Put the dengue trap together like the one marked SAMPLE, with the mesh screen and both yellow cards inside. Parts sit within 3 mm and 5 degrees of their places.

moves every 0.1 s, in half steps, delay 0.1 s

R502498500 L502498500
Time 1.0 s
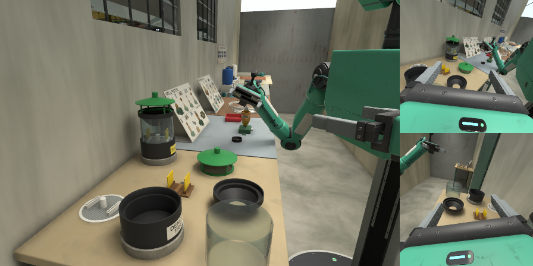C518 R541541475467506406413459527110e620606545 L559522345459507591591500541110e648584293

B498497494
B493491479
B486483462
B480476449
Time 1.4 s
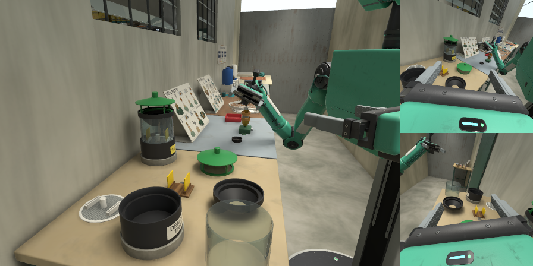C518 R546541486462506408415459532110e629606550 L557522354464507593593500536110e642584297

B478474444
B481478449
B486484461
L504500494 B493491478
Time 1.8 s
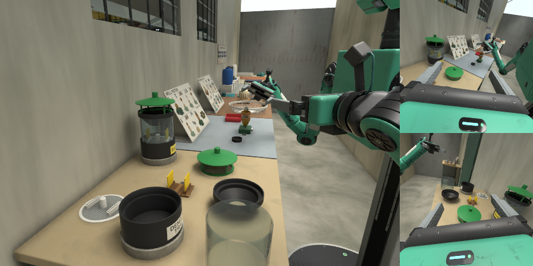C518 R563541512449506414420459545110e654606563 L554522381478507597598500522110e629584311

hold
hold
hold
R506498502
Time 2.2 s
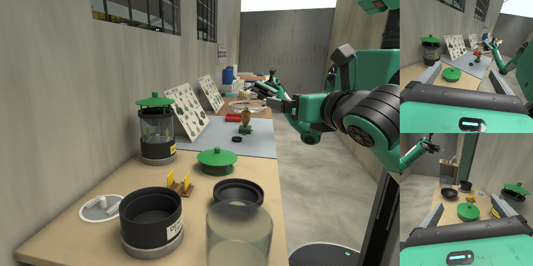C518 R563541513448506415421459546110e656606564 L553522382480507598598499520110e628584312

hold
hold
hold
hold
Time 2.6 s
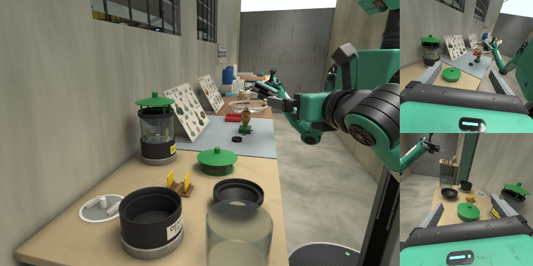C518 R564541514448506415421459546110e656606564 L553522382480507598598500520110e628584312

L502498502
L500496506502500500500
L496492510504502500500
L491490514506504502500
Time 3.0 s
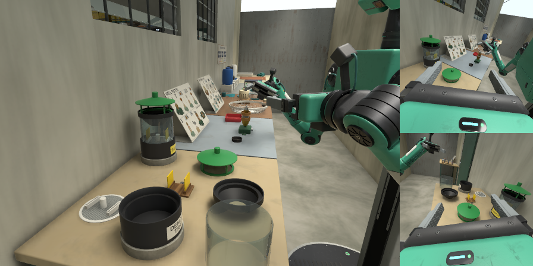C518 R564541514448506415421459546110e656606564 L553522383480506598598499520110e627584312

L487486521508504502500e480498503
L483484527512504499500e478496501
L479482531514504499500e472496503
L473480535516504501500e466496507
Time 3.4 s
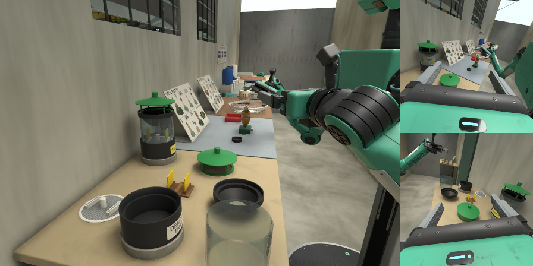C518 R564541514448506415421459546110e656606564 L548519389483498599599498516110e622584313

L470478541516504499500e462494508
L468476545518504497500e458492508
L464476552518504497500e454490508
L458478556518502495500e450488510
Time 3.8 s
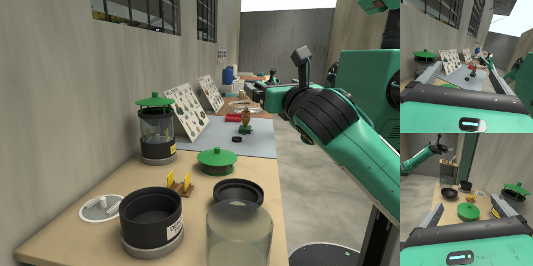C518 R564541514448506415421459546110e656606564 L541514398487485598599495512110e613582315

L457480560518500495500e448484510
L453484562516500493500e448480510
L451488566514498491500e446476510
L449494568514496489500e446472510
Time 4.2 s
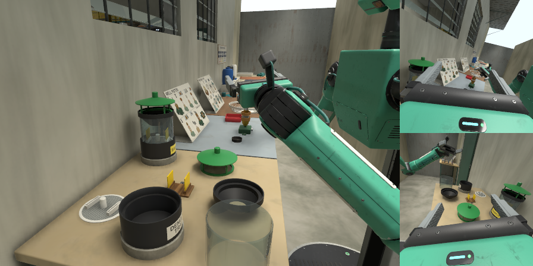C518 R564541514448506415421459546110e656606564 L530511412486474596599488511110e601577317

L447500570510494490500e444468510
L443508571505492488500e444464510
L443516571503488486500e448460508
L441526567499486486500e450456508
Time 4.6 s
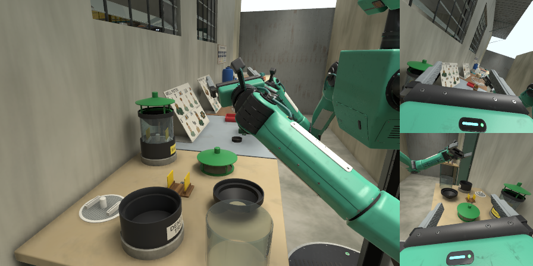C518 R564541514448506415421459546110e656606564 L517513427479470593597479515110e590570319

L441534563495484488500e452452506
L438544555493480488500e454450506
L438552547489478488500e458448506
L438558539486476489500e460446506
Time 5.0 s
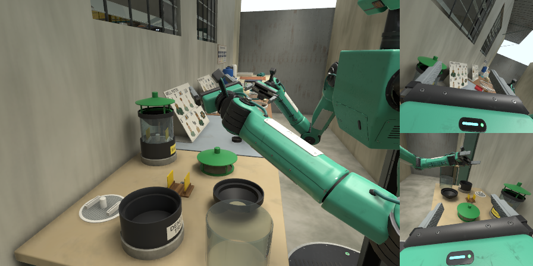C518 R564541514448506415421459546110e656606564 L503522439465476590592471528110e580560321

L437564527484474491500e464444506
L438568513482472493500
L440568499478472495500
L441566488478472495500
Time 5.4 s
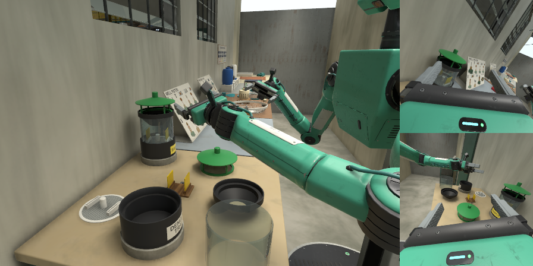C518 R564541514448506415421459546110e657606564 L489536443447490584582471549110e573549322

L441564477478472497500e478442501
L447560466476472499500e482452503
L448556458476472499500e484452503
L454550452478472501500e486452503
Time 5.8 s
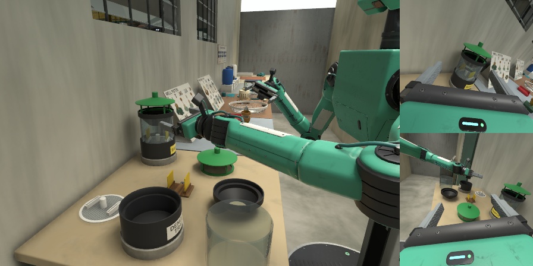C518 R564541514448506415421459546110e656606564 L477549436430504572570480569110e570539322

L458542448480474501500
L464534448480478501500
L468528449482480503500e494464500
L472522451484482503500
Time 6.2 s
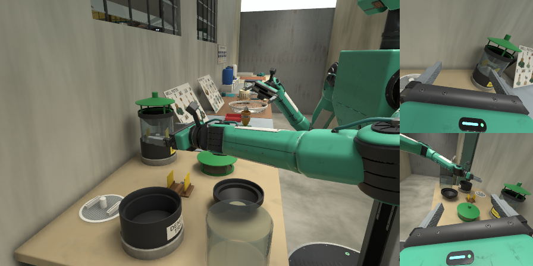C518 R564541514448506415421459546110e656606564 L468558425419512557557492582110e568530322

L478516459488484501500
L484512465490486500500
L489508472492490502500e496486504
Re500498498 L493504482494494502500
